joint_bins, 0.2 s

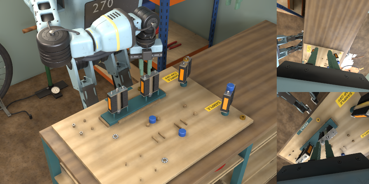R joints 93 26 -87 113 83 -93 -63, 378 -67 999, 0 0 -100, 51 86 0, 15. L joints 102 53 -64 104 96 -114 -37, 436 299 1177, 0 0 -100, 100 1 0, 32. Torso joints 500. Base. Camera 1187 -723 1762, -61 47 -64, 61 79 0

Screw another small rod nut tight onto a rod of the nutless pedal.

129 128 126 128 128 130 42 35 128 128 128 128 128 128 128 74 128 128 128 128
